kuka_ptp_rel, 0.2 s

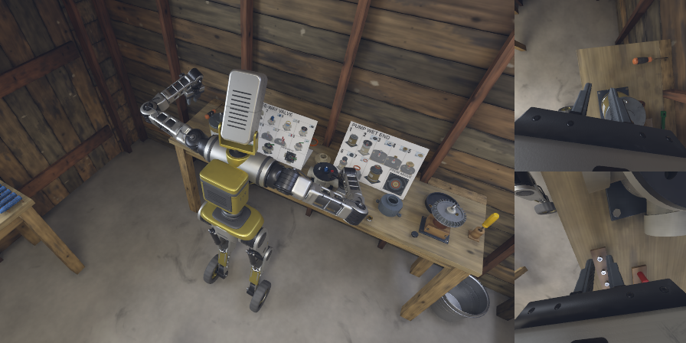R joints 31 69 -50 98 -110 76 -67, 384 -400 38, 0 0 -100, 100 1 0, 22. L joints 121 87 -105 103 -107 103 83, 380 531 313, 12 36 -93, 95 -32 0, 32. Torso joints 464. Base. Camera -701 -493 1352, 58 32 -75, 50 -86 2

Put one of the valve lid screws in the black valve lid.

R: PTP_REL {A1 -0.54, A2 -0.75, A3 -0.41, A4 -0.93, A5 -0.72, A6 -0.95, A7 0.08}
L: PTP_REL {A1 0.02, A2 0.06, A3 0.01, A4 0.05, A5 -0.01, A6 0.01, A7 -0.02}
